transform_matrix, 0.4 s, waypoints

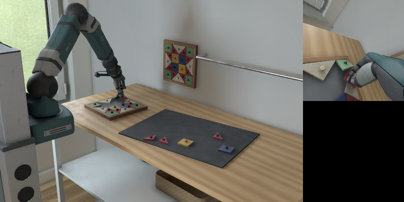R 605 261 56, 9 -11 -99, 82 58 1, 0, tips 15 37 124, 16 55 125, 6 44 69. Base. Camera -488 -1322 710, 60 73 -34, 77 -64 0
matrix: -0.569 0.817 0.090 0.605 0.811 0.576 -0.106 0.261 -0.139 0.013 -0.990 0.056; gripper: 0.000; thumb: 0.015 0.037 0.124; index: 0.016 0.055 0.125; middle: 0.006 0.044 0.069
base: 0.000 0.000 0.000

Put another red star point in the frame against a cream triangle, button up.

matrix: -0.472 0.881 0.017 0.601 0.880 0.473 -0.045 0.261 -0.048 -0.006 -0.999 0.058; thumb: 0.015 0.039 0.123; index: 0.017 0.052 0.124; middle: 0.006 0.044 0.068
